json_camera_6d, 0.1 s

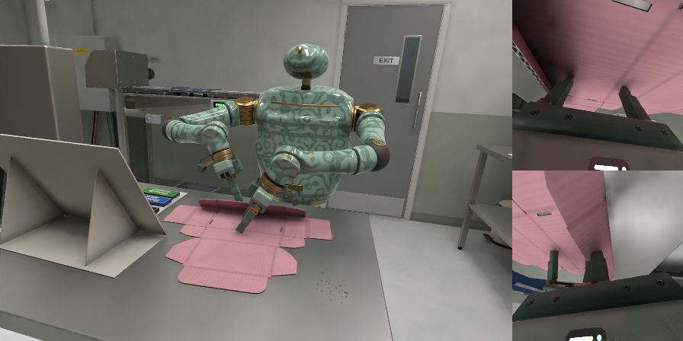R -54 86 950, 36 93 -3, 15 -3 99, 0. L -33 143 877, -54 78 32, -17 27 -95, 84. Base. Camera 400, 4 -96 -28
{"right": {"position": [-0.054, 0.086, 0.950], "rotation": [-0.920, 0.359, 0.154, 0.153, -0.029, 0.988], "gripper": 0.000}, "left": {"position": [-0.033, 0.143, 0.877], "rotation": [0.823, 0.567, 0.013, -0.169, 0.267, -0.949], "gripper": 0.084}, "base": [0.000, 0.000, 0.000]}

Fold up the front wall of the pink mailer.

{"right": {"position": [-0.065, 0.055, 0.970], "rotation": [-0.924, 0.348, 0.160, 0.156, -0.040, 0.987], "gripper": 0.039}, "left": {"position": [-0.032, 0.152, 0.881], "rotation": [0.830, 0.557, 0.000, -0.180, 0.268, -0.946], "gripper": 0.084}, "base": [0.000, 0.000, 0.000]}
